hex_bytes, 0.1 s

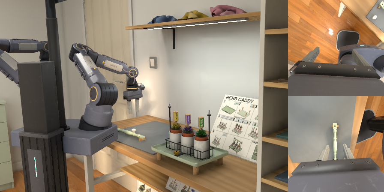R -75 389 1788, 1 100 -1, -71 0 -71, 45. L -573 226 1835, 0 100 0, 92 0 -39, 110. Base. Camera 564, -1 17 99, 100 4 0

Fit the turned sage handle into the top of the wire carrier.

7287E38FE7FE7FC847980800800800800800800000800800800
